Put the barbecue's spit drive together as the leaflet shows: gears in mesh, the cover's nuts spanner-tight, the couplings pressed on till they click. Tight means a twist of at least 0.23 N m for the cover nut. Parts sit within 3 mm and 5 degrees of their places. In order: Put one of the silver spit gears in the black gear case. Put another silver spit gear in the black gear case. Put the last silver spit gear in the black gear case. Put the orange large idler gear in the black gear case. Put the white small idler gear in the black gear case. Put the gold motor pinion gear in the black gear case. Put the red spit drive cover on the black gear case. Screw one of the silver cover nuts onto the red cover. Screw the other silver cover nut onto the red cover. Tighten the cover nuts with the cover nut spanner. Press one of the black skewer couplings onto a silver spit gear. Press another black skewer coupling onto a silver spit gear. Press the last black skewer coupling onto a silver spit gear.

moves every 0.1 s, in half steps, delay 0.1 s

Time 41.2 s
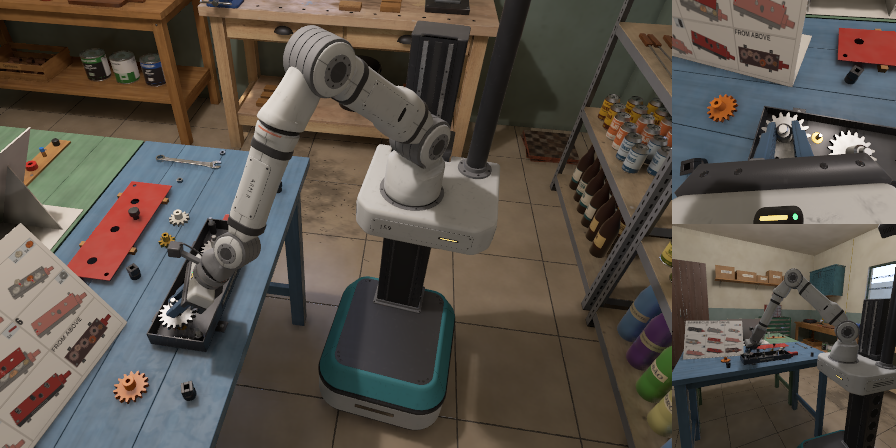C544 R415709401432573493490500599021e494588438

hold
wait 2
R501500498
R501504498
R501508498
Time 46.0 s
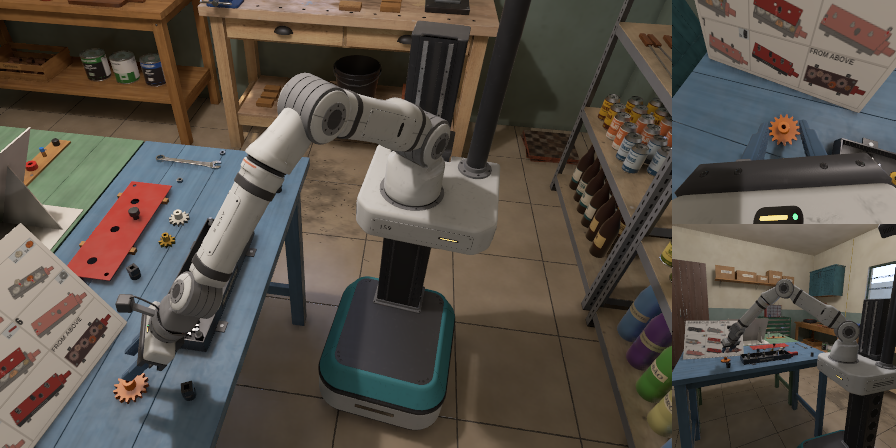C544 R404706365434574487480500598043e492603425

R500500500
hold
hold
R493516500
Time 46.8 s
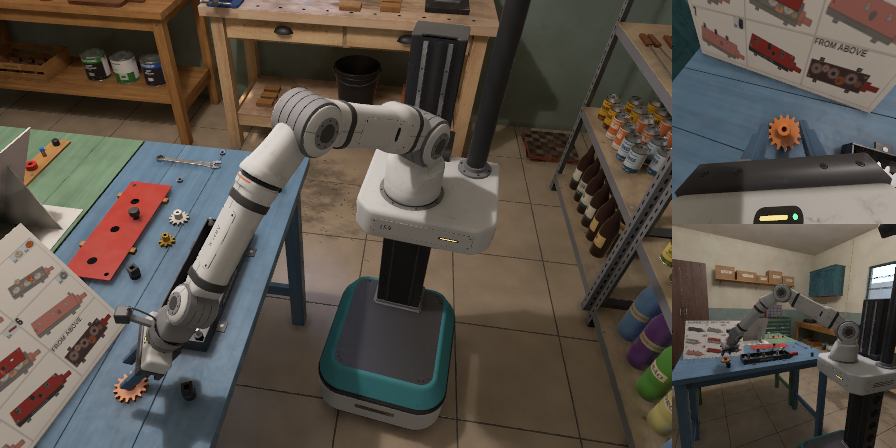C544 R401714364434574486480500598043e489610423

R489538498
R494526498
hold
hold
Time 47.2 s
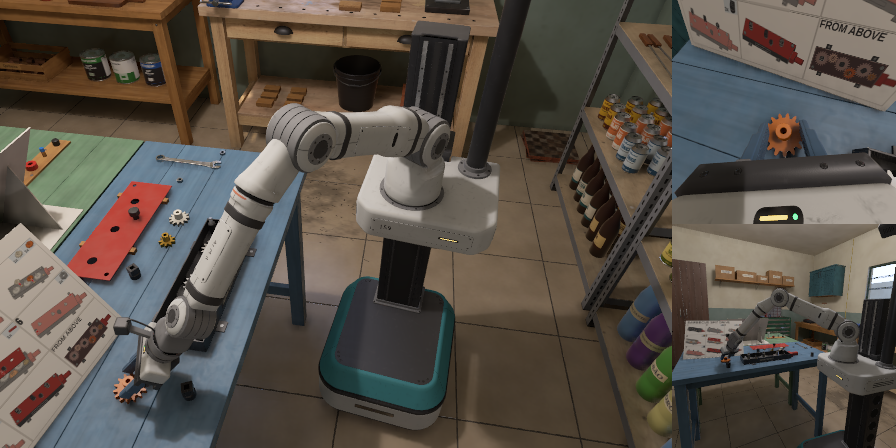C544 R399720364434574486480500598043e487614422

R500498500498498499466
hold
R500498500500500500500
R500498500
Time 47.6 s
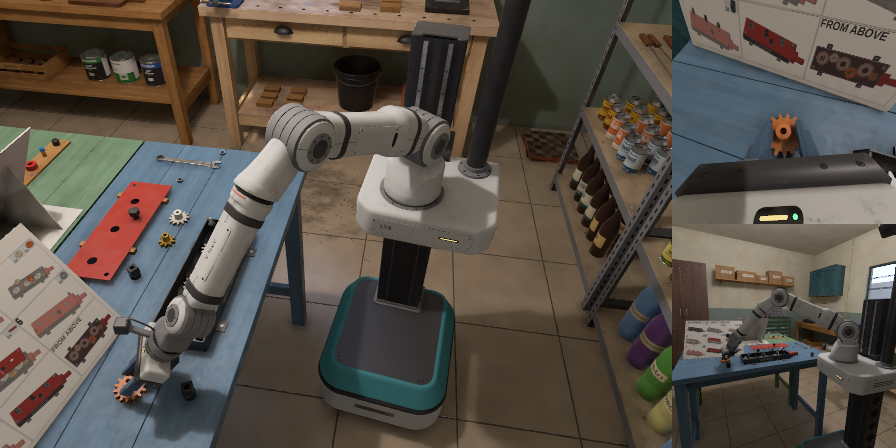C544 R399720364434574486479501598023e487614422

hold
hold
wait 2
R500476500
R500452500
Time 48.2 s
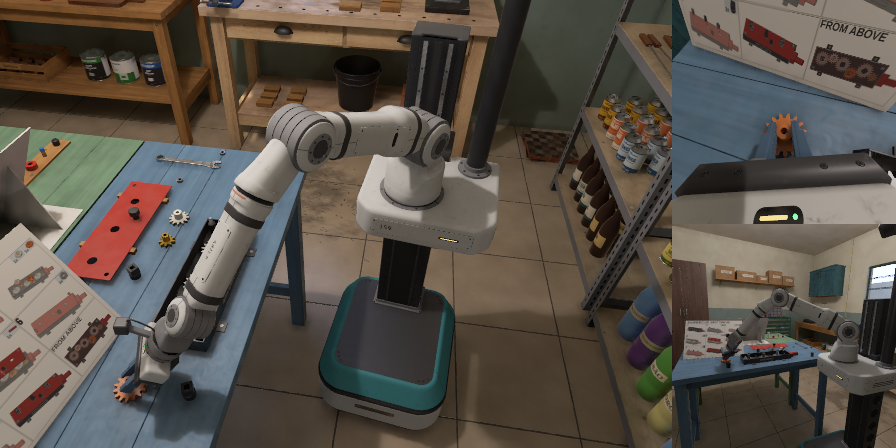C544 R399719364434574486479500598020e487613422

R501424503
R505416510
R514424537501504498500
R527444567500506500500
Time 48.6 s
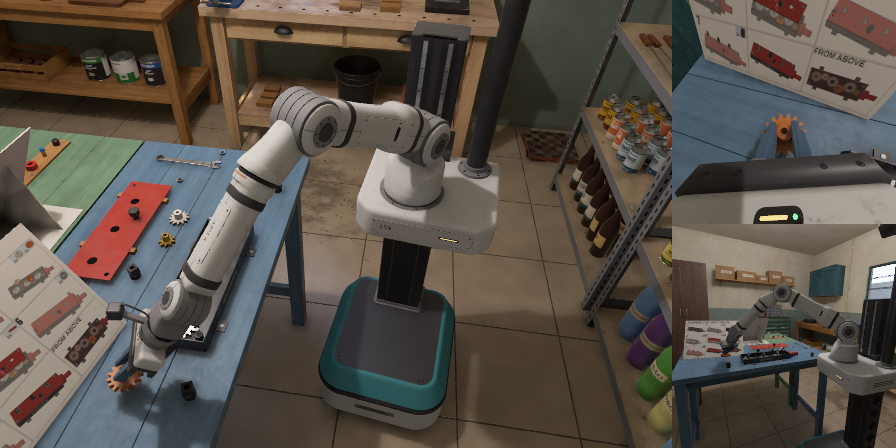C544 R399705365434573486479500598020e491602427

R535470591500508500500
R540490601500508500500
R544500606501510498500
R546502607501510498500
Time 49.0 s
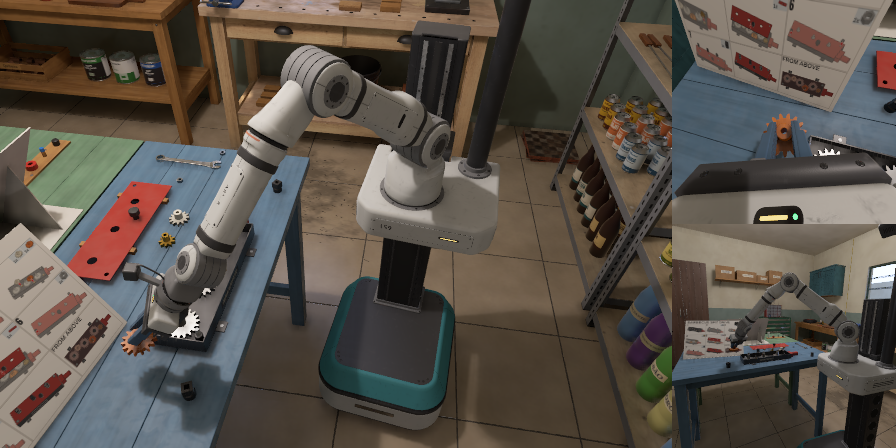C544 R407699383433574489484501599020e495589436

R543500608500510500500
R543502608500508500500
R543502608500510500500
R543502608501510498500
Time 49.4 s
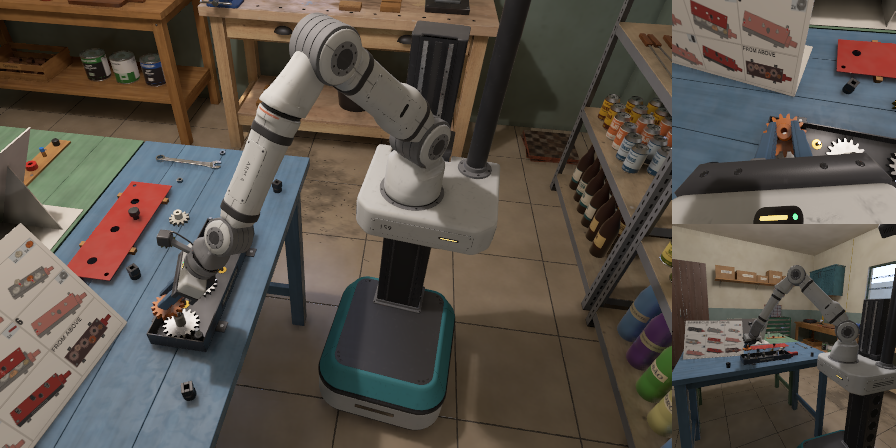C544 R415699404433574493490501600020e498581445

R543500608503510499500
R543500608502508501500
R544502606500508500500
R542506602500510500500
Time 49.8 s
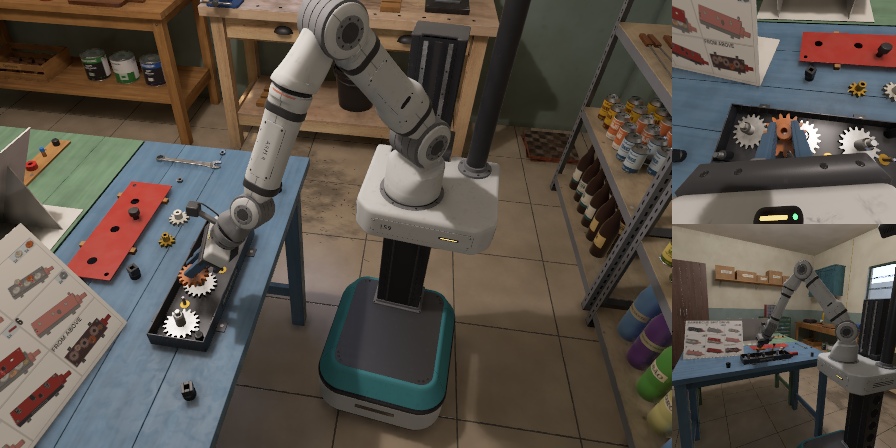C544 R424700426432574497496500600020e501574454

R535522584
R525538561500506500500
R515550533
R506546513
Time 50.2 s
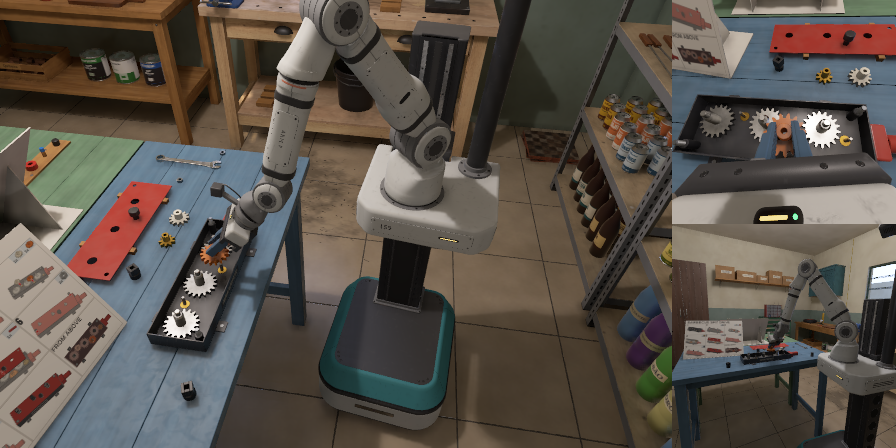C544 R430705441432574500501501600019e498575457

R501530503
hold
R500500500
hold
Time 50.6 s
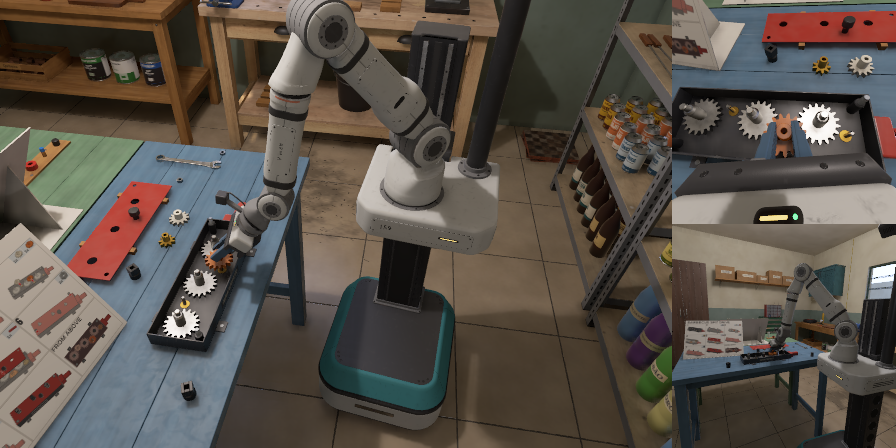C544 R430710442432574501501501600019e495578456

hold
R500502500
R500504500
R501508498502498501500
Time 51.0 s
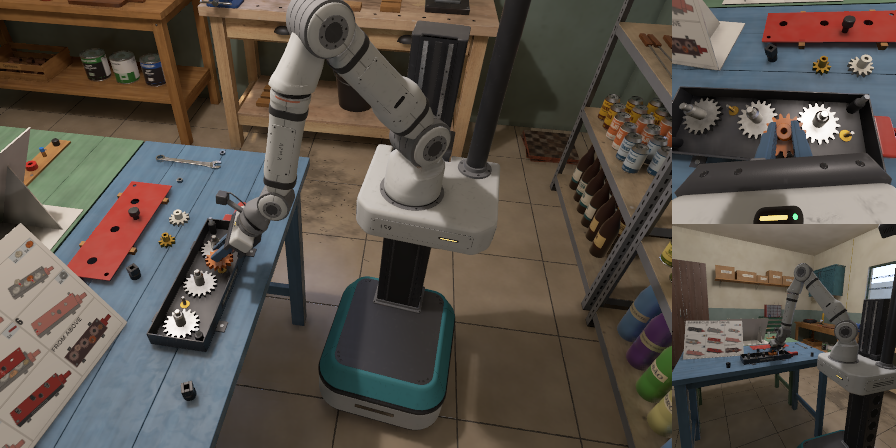C544 R431710442432574501501501600019e495578455

R503510499
R503512499
R500510500
R500510500
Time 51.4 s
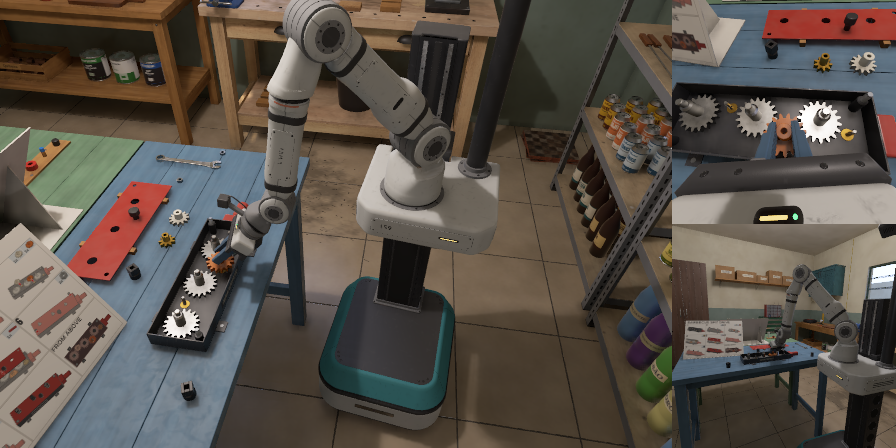C544 R431713442432573500501500600019e493580454

R500510500
R500510500
R500510500
R500510500
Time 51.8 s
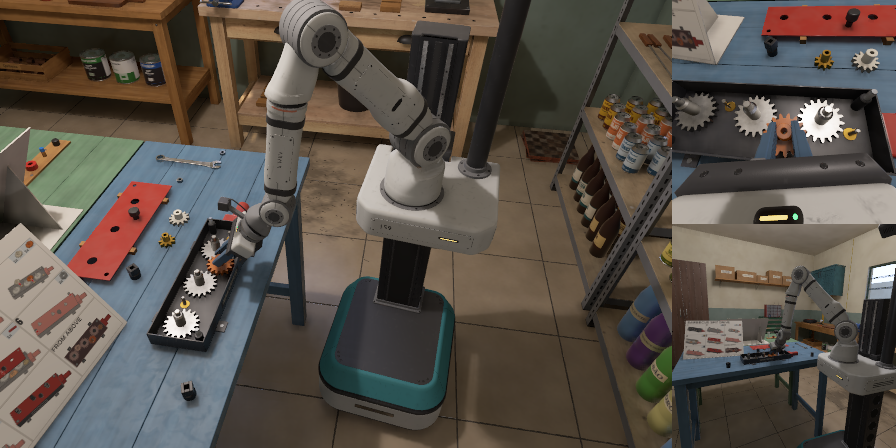C544 R431715442432573501501500600019e491582453

R500510500
R500510500
R500510500
R500510500
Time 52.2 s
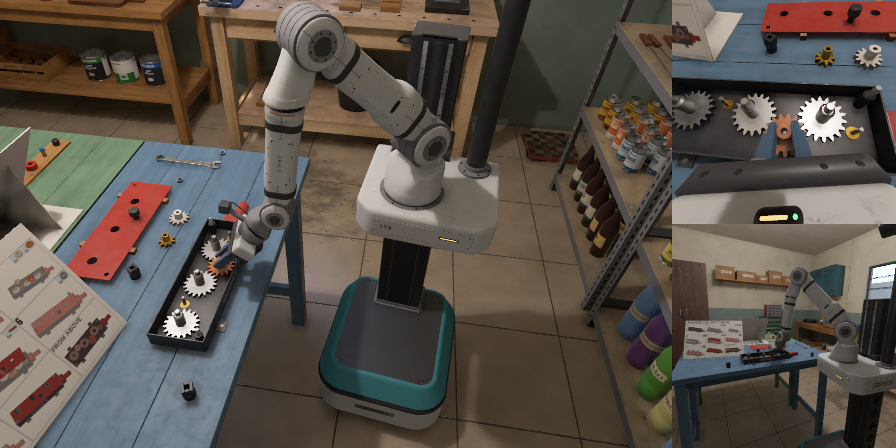C544 R431717442432573500501500600019e490583453

R500510500
R500508500
hold
hold
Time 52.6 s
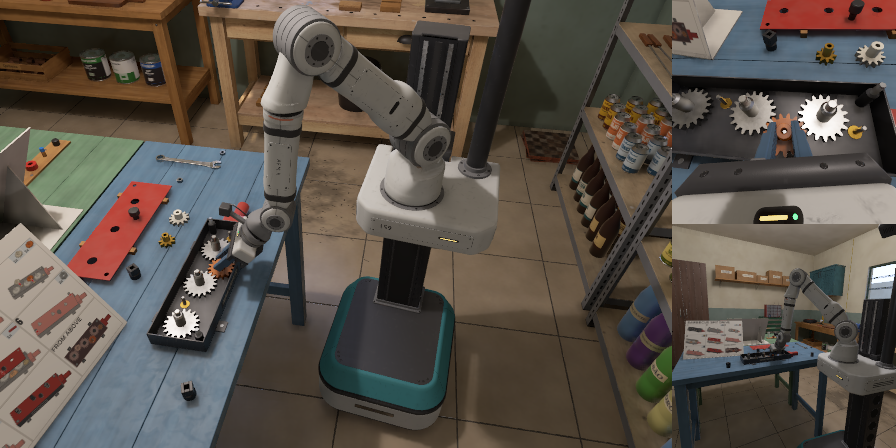C544 R431718442432573500501500600019e489584452

R500500500
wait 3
R500500500500500500510
R500500500500500500509
hold
hold
R500490500
R500470500
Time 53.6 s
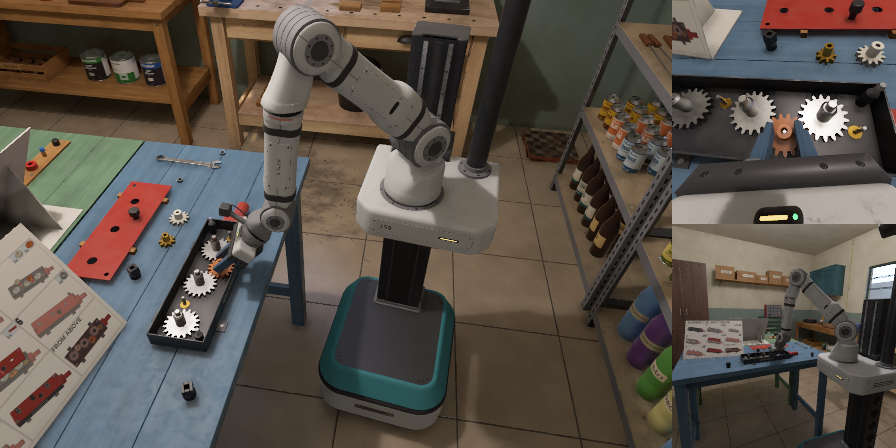C544 R431718442432573500501500600028e489584452

R495448508500502500515
R481432526499508497500
R466438550499514497500
R447458573499522497500
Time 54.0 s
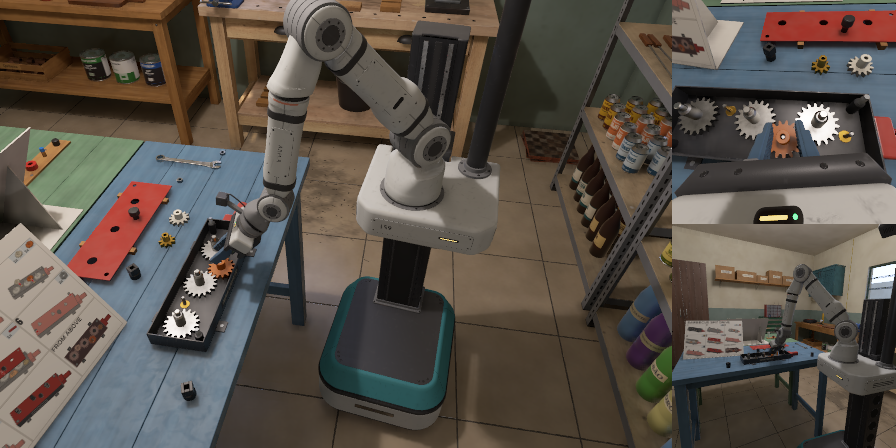C544 R429708445433574503504500600040e496576459

R436482590499528497500
R429492597499530497500
R431494598499530497500
R431494598499530497500
